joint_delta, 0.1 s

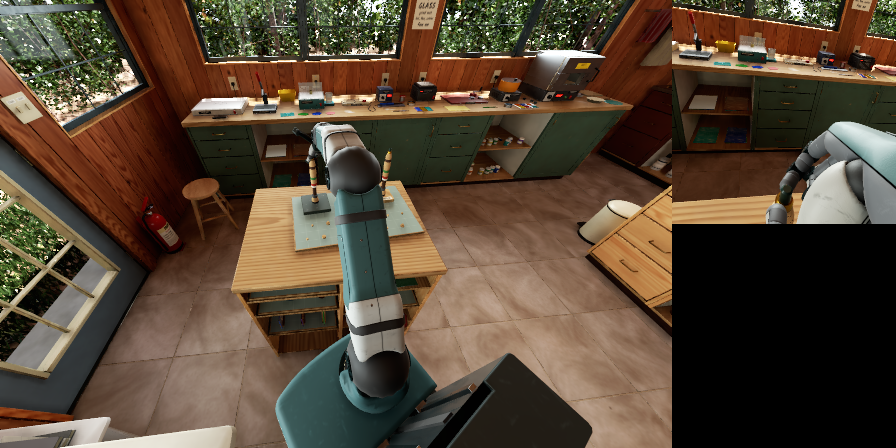R joints 23 37 72 24 46, 760 -256 255, 44 28 -85, 53 -85 0, 8, tips 18 30 107, 18 61 109, 7 45 64. Torso joints 649. Base. Camera 7 128 723, 58 -39 -71, -56 -83 0

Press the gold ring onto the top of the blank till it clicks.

R500500500500500501i500501500m500500500 B500500500
